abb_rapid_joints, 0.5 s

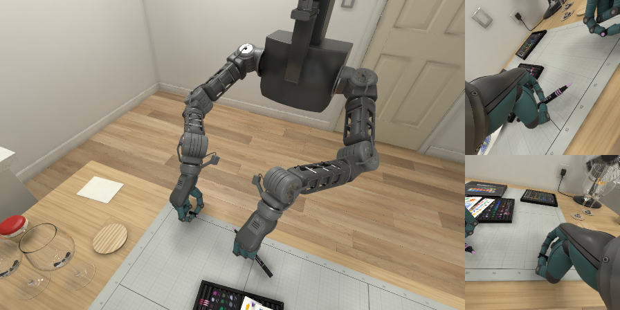R joints 65 18 -57 67 42 -62 60, 736 -46 31, 6 40 -92, 99 -17 -1, 0, tips 18 34 107, 21 55 108, 6 45 63, -11 43 56. L joints 64 19 -49 65 36 -70 15, 743 147 30, 5 10 -99, -96 26 -2, 2, tips 18 -31 107, 20 -52 109, 6 -45 64, -10 -43 57. Torso joints 158. Base. Camera 1024 237 653, -65 -36 -67, -51 86 3
T_ROB_R: MoveAbsJ [64.9,17.5,-57.5,67.3,42.0,-61.7,60.2], vmax, fine, tool0;
T_ROB_R: g_MoveTo 0.5;
T_ROB_R: Set_thumb [18.0,34.2,106.6];
T_ROB_R: Set_index [20.9,54.5,108.0];
T_ROB_R: Set_middle [6.3,44.8,62.9];
T_ROB_R: Set_ring [-10.8,43.2,55.8];
T_ROB_L: MoveAbsJ [63.8,18.5,-48.9,64.6,36.5,-70.0,15.3], vmax, fine, tool0;
T_ROB_L: g_MoveTo 2.3;
T_ROB_L: Set_thumb [17.5,-31.3,107.2];
T_ROB_L: Set_index [20.4,-52.3,108.7];
T_ROB_L: Set_middle [6.2,-44.9,64.3];
T_ROB_L: Set_ring [-9.9,-42.9,57.1];
Set_torso [158.4];
Set_base [0.0,0.0,0.0];

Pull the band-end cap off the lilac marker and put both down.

T_ROB_R: MoveAbsJ [63.0,16.6,-58.5,65.2,40.2,-59.2,60.1], vmax, fine, tool0;
T_ROB_R: g_MoveTo 0.0;
T_ROB_R: Set_thumb [19.0,41.7,103.6];
T_ROB_R: Set_index [20.6,45.0,101.2];
T_ROB_R: Set_ring [-10.8,43.3,55.8];
T_ROB_L: MoveAbsJ [62.6,17.5,-50.9,62.8,33.7,-68.0,14.9], vmax, fine, tool0;
T_ROB_L: g_MoveTo 0.0;
T_ROB_L: Set_thumb [17.0,-33.3,105.8];
T_ROB_L: Set_index [20.8,-44.8,103.5];
T_ROB_L: Set_middle [6.2,-44.8,64.2];
T_ROB_L: Set_ring [-9.9,-42.8,57.2];
Set_base [0.0,0.1,0.0];
